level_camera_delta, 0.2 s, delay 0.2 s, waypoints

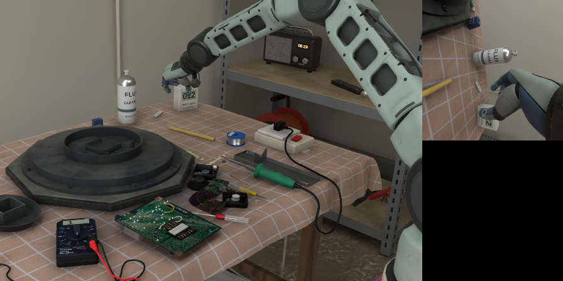R -75 471 1574, 14 82 55, -96 -3 29, 28, tips 12 11 104, 13 67 105, 5 37 63, -8 34 56, -18 33 50. Camera 577, 1 37 93, 100 -4 0

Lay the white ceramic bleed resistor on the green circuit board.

R462546560499502501499t500500500i500501500m500500500r500500500l500500500
